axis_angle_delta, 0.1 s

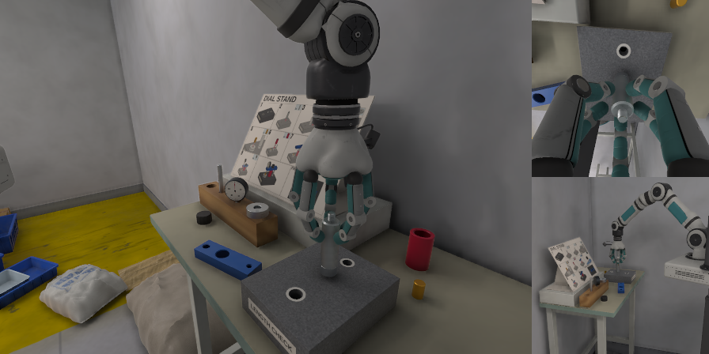R 659 -39 140, 0 0 -100, -50 -86 0, 33, tips 0 -24 147, 24 -8 147, 14 20 147, -14 20 147, -23 -7 147. Camera 470 -358 342, 26 91 -32, 96 -29 -2

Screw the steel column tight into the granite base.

position: 0.0 0.0 -0.1; rotation: 0.00 0.00 1.00 25.5; gripper: 3.3; thumb: 0.0 0.0 0.0; index: 0.0 0.0 -0.1; middle: 0.0 -0.1 0.0; ring: 0.0 0.0 0.0; little: 0.0 0.0 0.0
